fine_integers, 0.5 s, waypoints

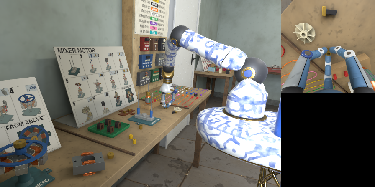R 513 -295 22, 0 -1 -100, 89 45 0, 10, tips 0 -11 146, 11 7 146, -13 7 146. Base. Camera 44 875 412, 48 -84 -25, -87 -50 3
51281,-29457,2160,16459,26736,-90,991,0,-1082,14604,1112,653,14599,-1319,743,14608,0,0,0

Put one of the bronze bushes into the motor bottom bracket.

51600,-26047,7519,16343,26808,-91,0,0,-259,14164,56,55,13969,-217,156,14067,-7,22,0
